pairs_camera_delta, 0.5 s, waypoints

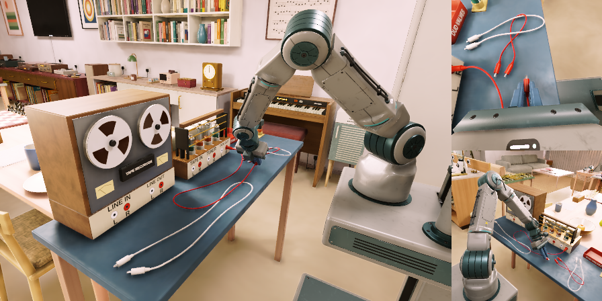R 123 42 1022, 29 53 80, 87 21 -45, 11. Base. Camera 1264, 3 -92 -38

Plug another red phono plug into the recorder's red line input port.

position x=-53 y=-16 z=-75 rotation rx=+0.5 ry=-11.3 rz=-4.4 grip=-11 | base forward=+0 left=+0 turn_left=+0.0
